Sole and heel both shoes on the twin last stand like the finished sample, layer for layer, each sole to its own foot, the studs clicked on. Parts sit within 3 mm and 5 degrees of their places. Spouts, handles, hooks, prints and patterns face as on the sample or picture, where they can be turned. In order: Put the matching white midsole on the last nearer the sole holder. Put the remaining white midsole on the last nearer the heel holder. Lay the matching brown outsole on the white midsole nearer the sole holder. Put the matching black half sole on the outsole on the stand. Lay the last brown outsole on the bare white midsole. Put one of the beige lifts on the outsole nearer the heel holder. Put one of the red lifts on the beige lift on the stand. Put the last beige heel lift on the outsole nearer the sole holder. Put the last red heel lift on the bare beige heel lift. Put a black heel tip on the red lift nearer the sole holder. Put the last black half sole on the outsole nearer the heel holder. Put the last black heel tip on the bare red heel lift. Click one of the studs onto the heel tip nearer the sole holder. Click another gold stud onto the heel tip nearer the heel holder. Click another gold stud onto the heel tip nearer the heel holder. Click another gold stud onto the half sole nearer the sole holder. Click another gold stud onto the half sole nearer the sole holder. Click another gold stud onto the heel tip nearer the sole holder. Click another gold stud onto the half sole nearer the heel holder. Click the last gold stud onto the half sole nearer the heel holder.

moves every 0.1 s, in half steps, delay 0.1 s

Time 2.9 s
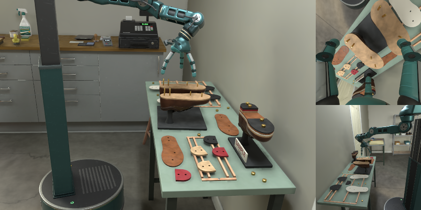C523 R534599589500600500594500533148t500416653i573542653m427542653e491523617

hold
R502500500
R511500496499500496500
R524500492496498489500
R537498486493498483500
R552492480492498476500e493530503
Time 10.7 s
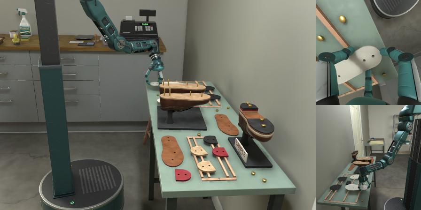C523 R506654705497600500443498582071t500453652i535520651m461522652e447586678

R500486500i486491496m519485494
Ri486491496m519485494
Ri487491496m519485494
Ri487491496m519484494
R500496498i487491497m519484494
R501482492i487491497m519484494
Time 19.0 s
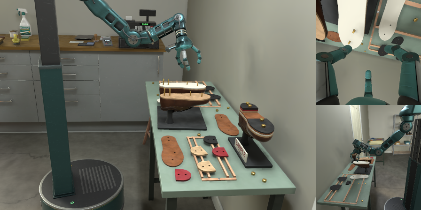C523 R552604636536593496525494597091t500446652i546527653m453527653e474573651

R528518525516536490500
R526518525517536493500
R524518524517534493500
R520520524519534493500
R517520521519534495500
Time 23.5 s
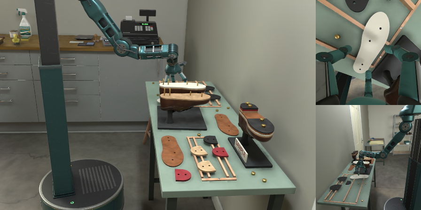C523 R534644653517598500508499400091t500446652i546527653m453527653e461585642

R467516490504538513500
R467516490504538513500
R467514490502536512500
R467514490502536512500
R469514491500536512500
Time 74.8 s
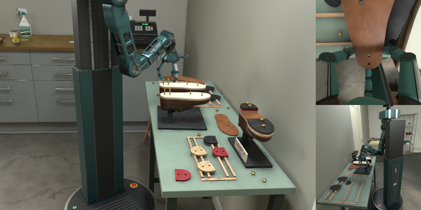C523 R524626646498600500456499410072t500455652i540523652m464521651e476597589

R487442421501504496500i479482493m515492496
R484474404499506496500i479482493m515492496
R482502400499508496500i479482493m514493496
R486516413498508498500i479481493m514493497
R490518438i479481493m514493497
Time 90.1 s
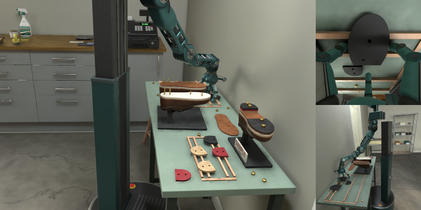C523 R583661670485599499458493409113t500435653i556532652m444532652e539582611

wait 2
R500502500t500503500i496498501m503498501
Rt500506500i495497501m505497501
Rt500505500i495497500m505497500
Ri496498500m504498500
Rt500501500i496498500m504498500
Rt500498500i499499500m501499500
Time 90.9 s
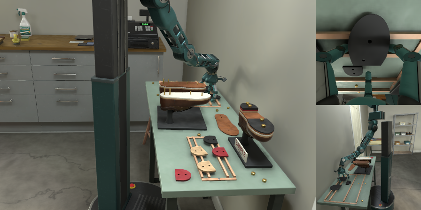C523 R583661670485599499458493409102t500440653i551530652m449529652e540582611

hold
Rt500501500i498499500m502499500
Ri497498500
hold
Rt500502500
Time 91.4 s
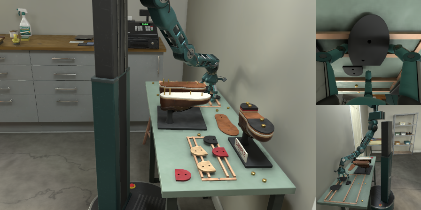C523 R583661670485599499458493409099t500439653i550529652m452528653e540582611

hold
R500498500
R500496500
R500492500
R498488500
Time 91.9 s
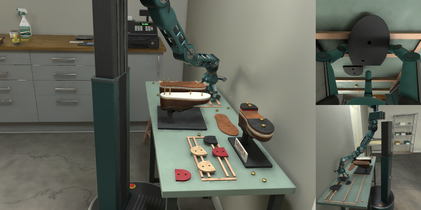C523 R583661670485599499458493409098t500440652i549528653m452528653e539582611

R498484500
R500482500
R500478500
R500476498
R500478498
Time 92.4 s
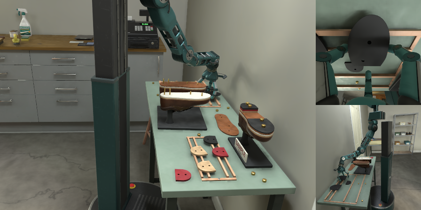C523 R583657670485599499458493409098t500440652i549528653m452528653e538583610

R500480500
R500480500
R500484500
hold
hold
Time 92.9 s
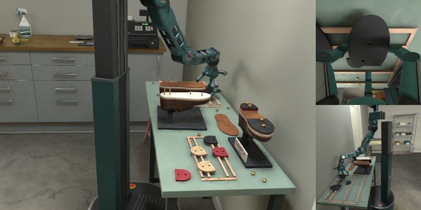C523 R583651670485599499458493409098t500440652i549528653m452528653e537584609

hold
R498482498
R497464491
R495448479
R492436466498502502500
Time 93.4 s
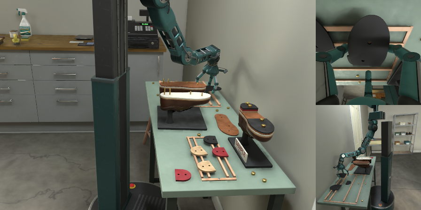C523 R583646669485599499458493409098t500440652i549528653m452528653e537585608

R486424451
R482418440497502504500
R475418431495502505500
R468424426495502505500
R459434420495502505500
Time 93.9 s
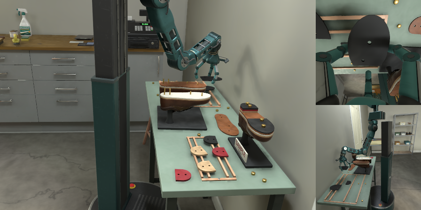C523 R578626654483599498457491410098t500440653i549528653m452528653e533590601

R453444417495502505500
R446456414495502505500
R440470413
R434486412498502502500
R431500417500502498500
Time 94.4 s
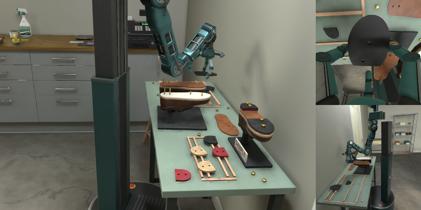C523 R566615635481598496455488411098t500440653i549528653m452528653e525595591

R435512428503502496500
R445516442505502497500
R458516458503502496500
R472514473
R486508486500500498500
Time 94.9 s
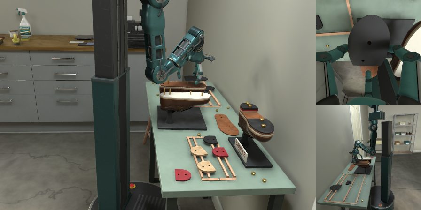C523 R550617617485599499453492412098t500440653i549528653m452528653e507600577

hold
hold
R502500502500500502500
hold
R500500500
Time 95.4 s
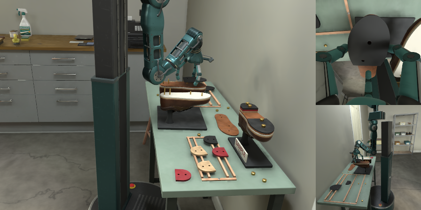C523 R549618616485599500453492412098t500440653i549528653m452528653e503600575

R500502500
R500508498
R500516498
R498516498
R500514500500500498500
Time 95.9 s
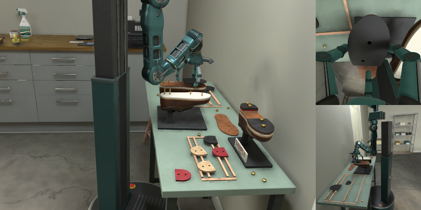C523 R549620615485599500453492412098t500440653i549528653m452528653e503600575

R500512500
R500512500
hold
hold
Ri498498500
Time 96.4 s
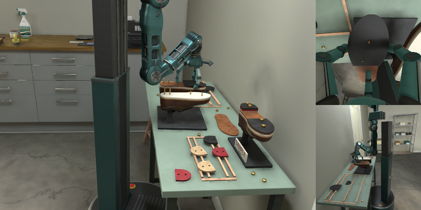C523 R549622615486599499453493412099t500440652i550529652m452528653e500600574

Ri498498500
Rt500501500i498499500
Ri499499500
Rt500499500i501500500m499500500
Rt500499500i501501500m499501500
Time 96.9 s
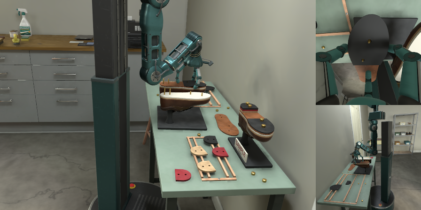C523 R549622615486599499453493412099t500439652i550529652m452528653e500600574

Rt500498500i502501500m498501500
Rt500497500i502501500m497502500
Rt500494500i505503500m493504500
Ri506503500m492505500
Rt500498500
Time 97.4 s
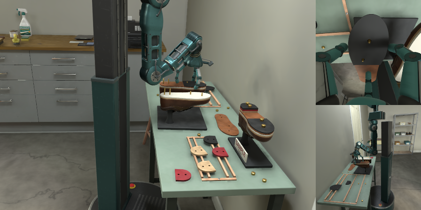C523 R549623615485599500453493412109t500434652i554531652m447530653e500600574

hold
hold
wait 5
R500496500
R500482500e500482500
R500466500e500464500
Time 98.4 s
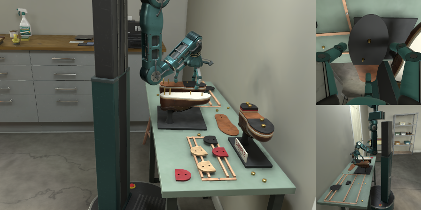C523 R549622615485599500453493412116t500433652i557533652m443533653e500600574

R500454500e500454500
R498454500e500456500
R500460500e498458500
R500474500e496468497
hold
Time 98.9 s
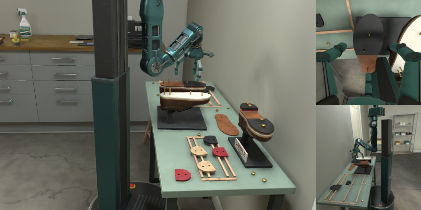C523 R549611615486599500453493412116t500433652i557533652m443533653e501590574

hold
hold
hold
hold
R512496498505496497500t500504500i499499500
R527492496508490491500t500508500i494496501m505497500
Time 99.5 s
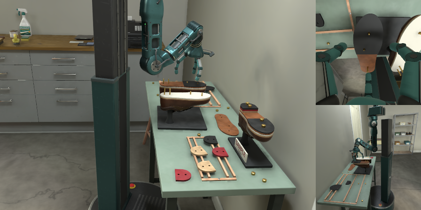C523 R549610615485599500453493412116t500433652i557533652m443533653e500588574

R544490493511482486500t500503500i497499500m501499500
R554488491513476482500t500502500i496498500m503498500
R559490490514472478500t500507500i490494500m509495500
R559492488510472475500t500513500i483490500m517490500
R558496483508472475500t500497500i503502500m498501500
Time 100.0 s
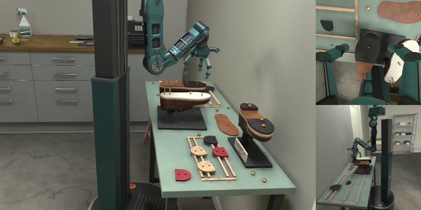C523 R561608614498600508468507405103t500440653i551530652m447530653e504588575

R556500481506472475500
R554504481503472472500
R552506480501472472500
R549510476498472473500
R547514473494472473500
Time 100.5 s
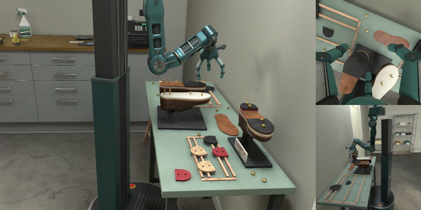C523 R576608609519597515497516401108t500438653i554531653m446531653e508588575

R547518471492472472500
R545520471491472472500
R544524469486472473500
R540526468484472477500
R533522473485476481500
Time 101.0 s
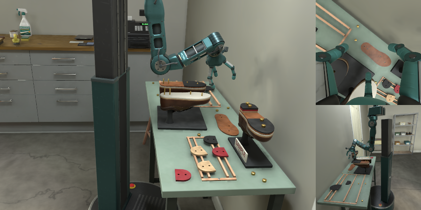C523 R587612603536592516522508403109t500437653i554531652m446531653e510587574

R524518478488482486500
R519516481489486490500
R517516483489488490500
R517518481489486490500
R515520480487486492500
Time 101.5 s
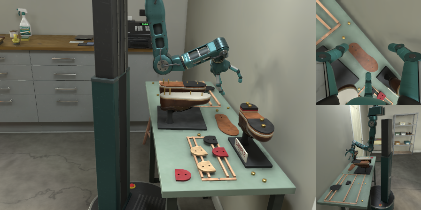C523 R596618596547587513541491409109t500437653i554531652m446531653e513587574

R517518481487486492500
R517518481487486492500
R515518480487486494500
R514518480487486496500
R514520480487486496500
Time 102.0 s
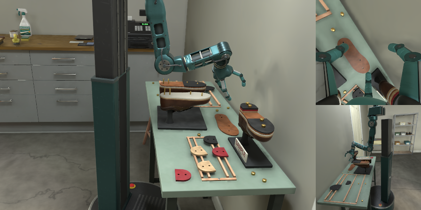C523 R600623590552585510551478417109t500437653i554531652m446531653e515587574

R514520478487486496500
R514520478487486496500
R512518480486486498500
R511518482486486498500
R511518482486486498500
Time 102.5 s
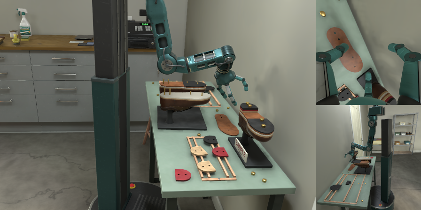C523 R604628585554584506561466428109t500437653i554531652m446531653e519586573

R511520482486486500500
R509518481486486502500
R509518481486486502500
R509518481486486500500
R509516483488484502500
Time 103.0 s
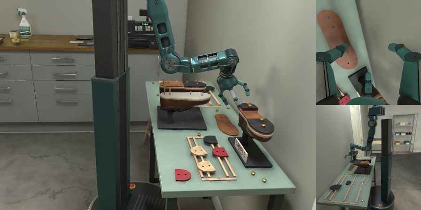C523 R607633580554584503569458441109t500437653i554531652m446531653e522585573

R507516485487484504500
R507516485487486504500
R507516485487486504500
R505514485487484504500
R505512485489484504500
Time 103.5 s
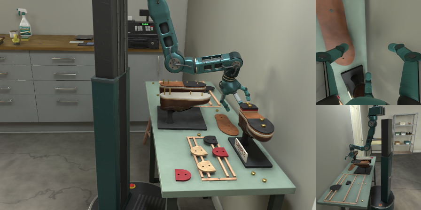C523 R608637576552586500577454455109t500437653i554531652m446531653e527584572

R504512487489486504500
R504514487489486504500
R504514488489484506500
R504512488489484506500
R502510488489484506500
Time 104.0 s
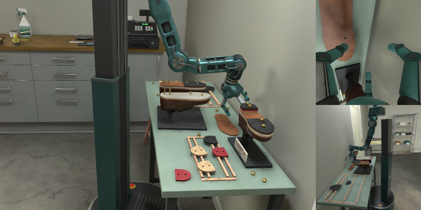C523 R610641571548588499584454473109t500437653i554531652m446531653e531583572

R502510488491484507500
R502510490491484507500
R502510490491484507500
R502508490491484507500
R502508490493486507500
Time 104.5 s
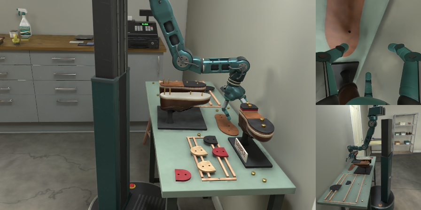C523 R610644569543590498589457489109t500437653i554531652m446531653e535581572

R499508492493484507500
R499508494493484507500
R499506494493484507500
R499506494492484509500
R499506494492484509500
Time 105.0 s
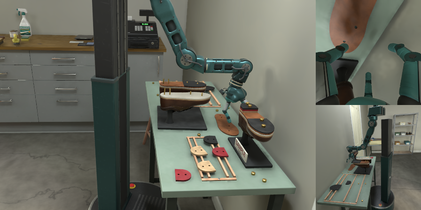C523 R610646567538593497593463507109t500437653i554531652m446531653e539579572

R501506494493484507500
R499506496495484507500
R499506496495482507500
R499504496495482507500
R497504495495484507500
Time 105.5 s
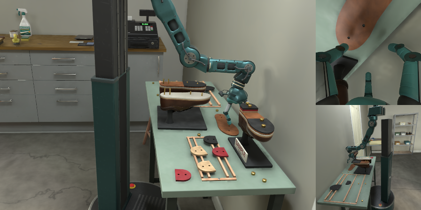C523 R609648565531595497593470523109t500437653i554531652m446531653e543577573

R497504495495484507500
R498504498495482507500
R498502498495482507500
R496502497497482508500
R496502499497484506500
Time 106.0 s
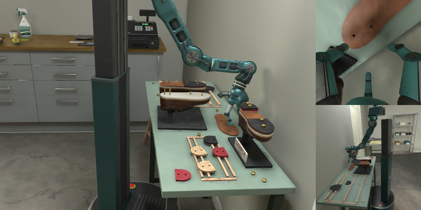C523 R609649564525597497589478539109t500437653i554531652m446531653e545576574

R496504499497484506500
R496504499497482508500
R496502499497482508500
R496502499497482506500
R496502499497480506500
